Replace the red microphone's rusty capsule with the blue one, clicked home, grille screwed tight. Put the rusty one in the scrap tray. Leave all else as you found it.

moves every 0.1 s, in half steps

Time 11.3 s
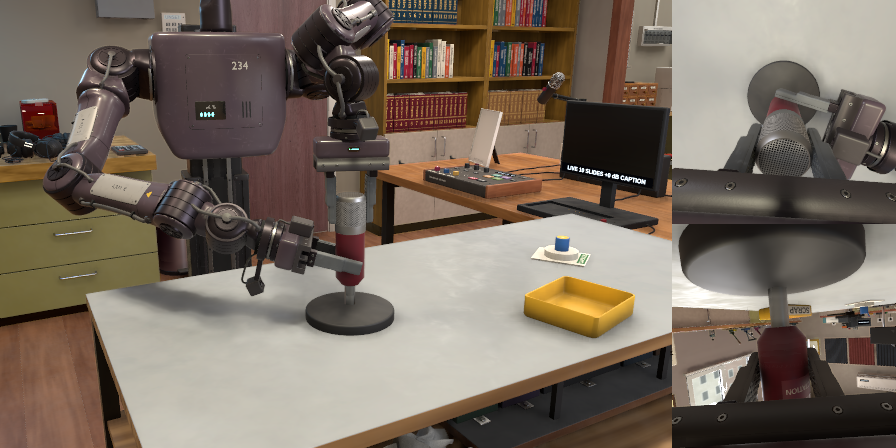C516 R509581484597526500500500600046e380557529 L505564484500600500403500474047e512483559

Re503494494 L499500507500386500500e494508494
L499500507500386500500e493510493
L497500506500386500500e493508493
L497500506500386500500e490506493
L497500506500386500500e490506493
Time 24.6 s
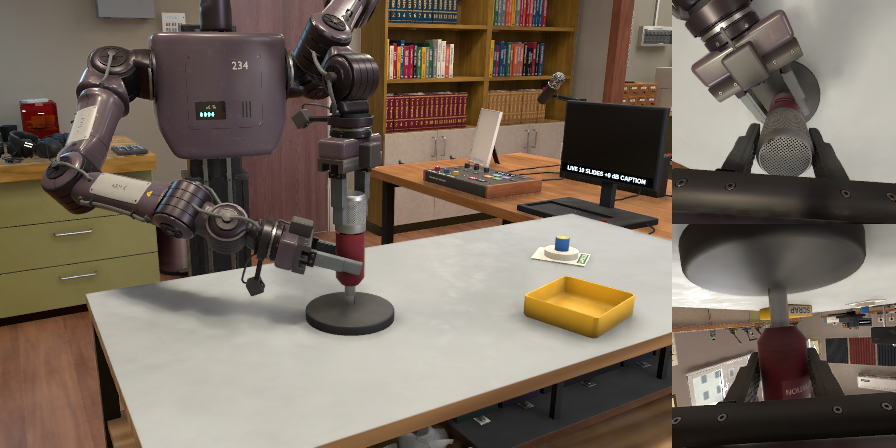C516 R509581484597526499501500600046e380556529 L505563484500600500556500583048e507473563

L499498504
hold
hold
L497496503499452501500
L497496503499404501500
L497494503499386501500
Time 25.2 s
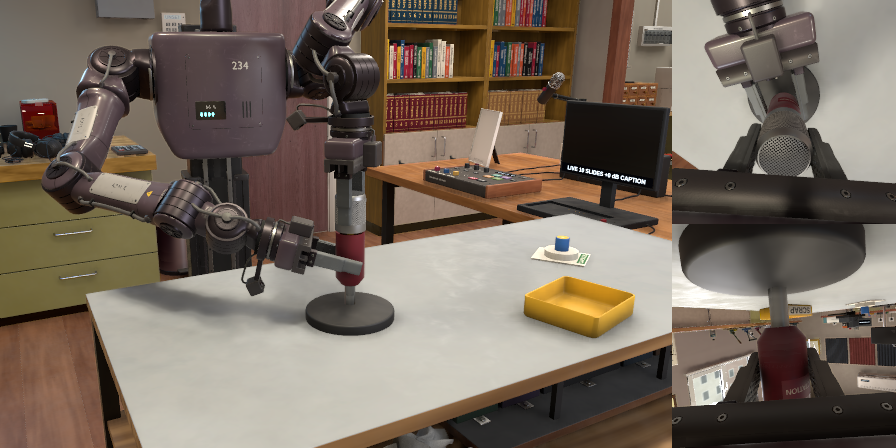C516 R509581484597526499501500600046e380556529 L505563484500600500525500597048e508475562

L497492503499384501500
L497492500499382501500
L497490500500382500500
L499490501499384499500
L497492503497384500500e500518492
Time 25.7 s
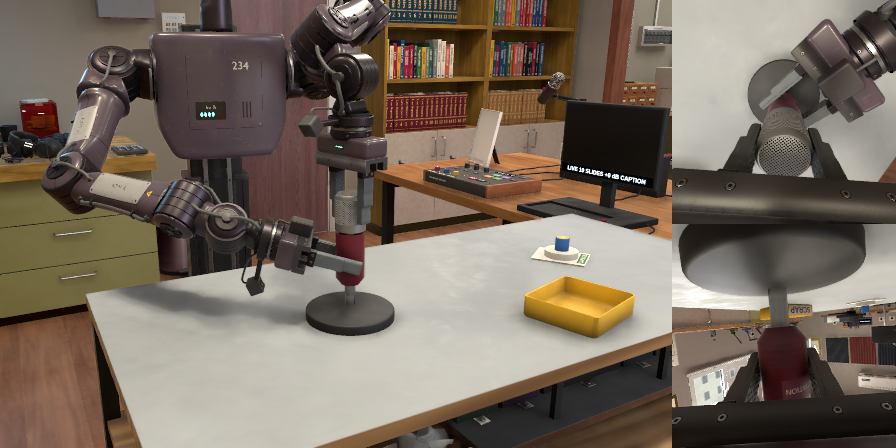C516 R509580484597526499501499600046e380556529 L505563484500600501426499567048e511482559

L497492503497382500500e494508494
L499490501499384499500e489506494
L499490501499384499500e487506493
L499490501499384499500e487502496
L500492503499384499500e489504494
